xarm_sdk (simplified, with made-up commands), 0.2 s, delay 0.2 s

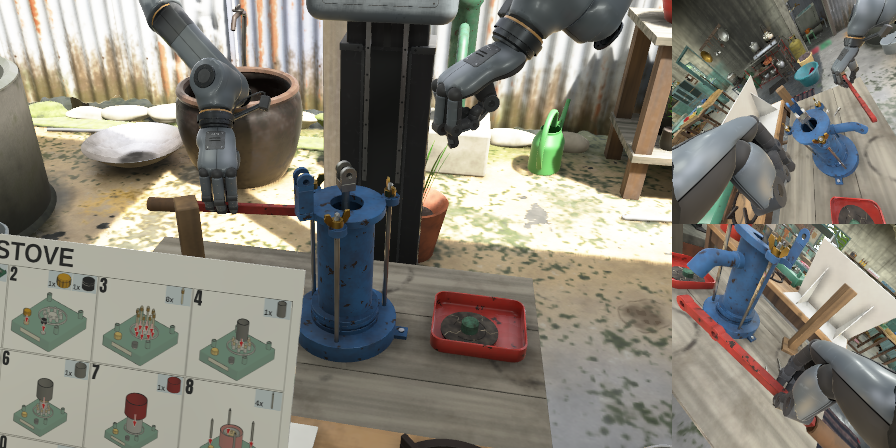R 370 -235 136, 0 1 -100, 97 23 0, 6, tips 17 36 122, 25 60 124, 6 57 124, -13 55 121. L 507 153 348, 2 0 -100, -47 88 -1, 0, tips 23 -43 81, 24 -48 124, 6 -44 75, -13 -40 67. Base. Camera 1312 126 685, -85 -15 -51, -17 98 0
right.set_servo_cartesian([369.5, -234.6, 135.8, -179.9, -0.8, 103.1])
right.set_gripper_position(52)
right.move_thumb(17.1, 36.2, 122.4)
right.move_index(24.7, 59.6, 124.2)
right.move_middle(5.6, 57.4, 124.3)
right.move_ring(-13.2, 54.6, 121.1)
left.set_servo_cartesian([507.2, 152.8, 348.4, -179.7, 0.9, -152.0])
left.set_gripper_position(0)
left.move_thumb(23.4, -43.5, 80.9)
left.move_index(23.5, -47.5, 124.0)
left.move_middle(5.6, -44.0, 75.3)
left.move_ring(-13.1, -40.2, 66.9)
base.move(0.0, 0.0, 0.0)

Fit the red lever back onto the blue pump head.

right.set_servo_cartesian([430.9, -235.5, 213.2, -180.4, -0.8, 113.9])
right.set_gripper_position(0)
right.move_thumb(21.7, 66.9, 106.8)
right.move_index(22.6, 40.4, 115.1)
right.move_middle(5.6, 47.5, 119.5)
right.move_ring(-12.3, 48.6, 118.4)
left.set_servo_cartesian([506.9, 153.3, 348.4, -179.6, 0.9, -152.0])
left.move_thumb(23.4, -44.0, 80.9)
left.move_index(23.3, -47.4, 124.2)
left.move_middle(5.6, -43.7, 75.5)
left.move_ring(-13.0, -40.6, 66.7)
base.move(-0.1, 0.0, 0.0)
